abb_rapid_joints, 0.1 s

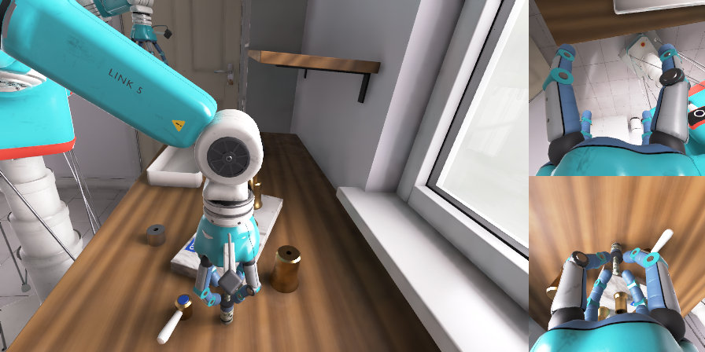R joints 80 118 -120 79 120 -59 -139, 199 -755 71, 0 -1 -100, -19 98 -1, 28, tips 0 -21 123, 21 0 123, 0 21 123, -20 0 123. L joints 108 42 -70 95 -68 98 -11, 412 74 299, 0 0 -100, 0 -100 0, 126, tips 0 73 123, 73 0 123, 0 -73 123, -73 0 123. Torso joints 403. Base. Camera 46 -966 379, 63 64 -44, 74 -67 9
T_ROB_R: MoveAbsJ [79.7,118.4,-119.9,78.8,120.4,-58.6,-138.7], vmax, fine, tool0;
T_ROB_R: g_MoveTo 27.8;
T_ROB_R: Set_thumb [0.0,-20.7,122.8];
T_ROB_R: Set_index [20.8,0.0,123.1];
T_ROB_R: Set_middle [0.0,20.5,123.1];
T_ROB_R: Set_ring [-20.0,0.0,123.3];
T_ROB_L: MoveAbsJ [108.2,42.2,-69.9,95.3,-67.7,97.7,-11.4], vmax, fine, tool0;
T_ROB_L: g_MoveTo 126.1;
T_ROB_L: Set_thumb [0.0,72.7,123.1];
T_ROB_L: Set_index [72.8,0.0,123.1];
T_ROB_L: Set_middle [0.0,-72.8,123.1];
T_ROB_L: Set_ring [-72.8,0.0,123.1];
Set_torso [403.4];
Set_base [0.0,0.0,0.0];

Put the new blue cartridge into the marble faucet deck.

T_ROB_R: MoveAbsJ [80.4,121.1,-114.9,79.4,117.3,-64.1,-137.4], vmax, fine, tool0;
T_ROB_R: g_MoveTo 28.5;
T_ROB_R: Set_thumb [0.0,-20.8,122.8];
T_ROB_R: Set_index [21.0,0.0,123.0];
T_ROB_R: Set_middle [0.0,20.7,123.0];
T_ROB_R: Set_ring [-21.2,0.0,123.0];
T_ROB_L: MoveAbsJ [108.2,42.2,-69.9,95.4,-67.7,97.7,-11.3], vmax, fine, tool0;
Set_base [-0.1,0.0,0.0];
